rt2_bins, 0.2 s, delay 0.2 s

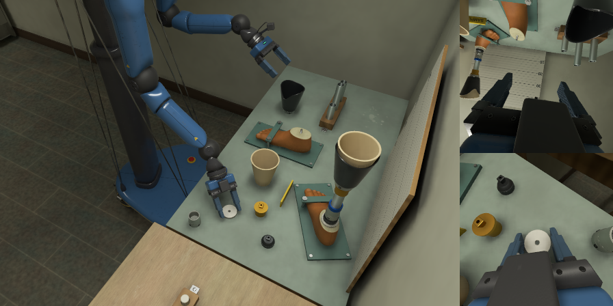R 392 -443 18, 40 -58 -71, -82 -57 0, 54. L 514 61 280, 76 -38 -53, 45 89 1, 94. Base. Camera 491 -1100 1044, -10 67 -74, 99 15 0

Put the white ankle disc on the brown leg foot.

0 128 128 135 128 128 128 140 128 128 128 128 128 128 0 128 128 128
